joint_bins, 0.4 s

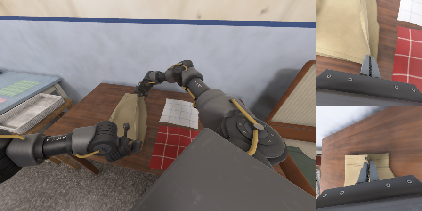R joints 88 40 -117 64 -31 -11 -15, 761 -431 165, 63 -5 -77, -58 -69 -43, 6. L joints 87 -11 -105 107 -60 -37 146, 407 -158 176, 34 -44 -83, -81 -59 -2, 3. Torso joints 682. Base. Head -43 43. Camera 112 -56 723, 54 -50 -68, -68 -73 0

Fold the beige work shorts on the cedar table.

120 143 131 138 155 133 118 10 126 96 117 121 93 112 177 12 128 128 128 128 128 128
